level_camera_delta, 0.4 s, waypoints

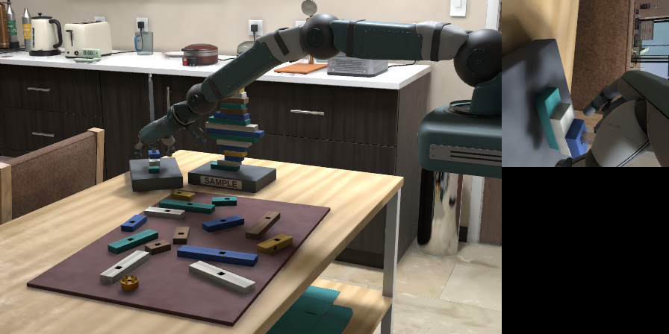R -262 450 1721, -15 76 64, -98 -1 -21, 43, tips 15 7 124, 15 86 125, 6 43 74. Base. Camera 526, 0 27 96, 100 1 0

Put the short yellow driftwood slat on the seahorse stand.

R534492424464523506501t500499500m500500500 B500500500
